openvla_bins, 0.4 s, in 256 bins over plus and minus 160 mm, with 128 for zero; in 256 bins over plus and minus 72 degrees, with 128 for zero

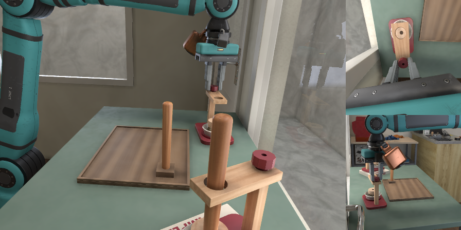R 120 -87 723, -4 94 34, -98 4 -20, 25. Camera 299, 4 -94 -34

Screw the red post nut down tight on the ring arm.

128 128 128 128 140 132 44
